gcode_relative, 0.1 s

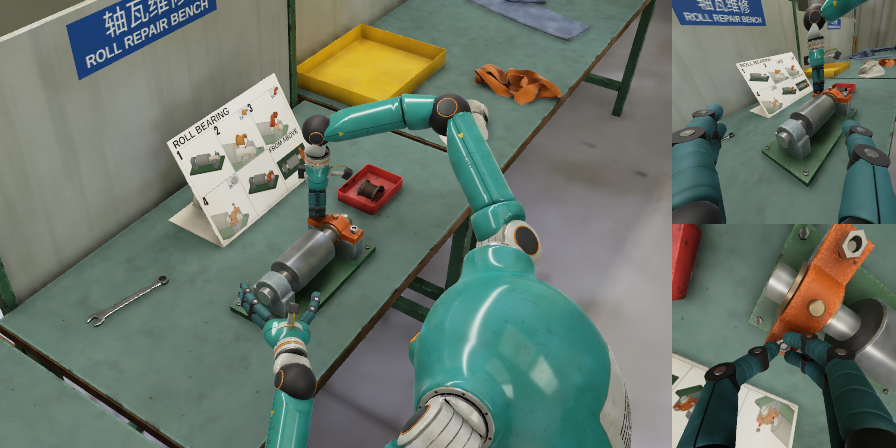R 522 -404 109, 0 0 -100, -34 94 0, 4, tips 0 -13 145, 12 7 145, -12 7 146. L 458 -25 195, 50 -87 -7, -85 -47 -23, 126, tips 0 75 145, 12 -74 147, -12 -74 147. Base. Camera 20 917 1258, 25 -72 -65, -94 -34 2

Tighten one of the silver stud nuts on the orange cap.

T1 G91 G1 X0.0 Y0.0 Z0.0 A0.0 B0.0 C-12.2 S0.0
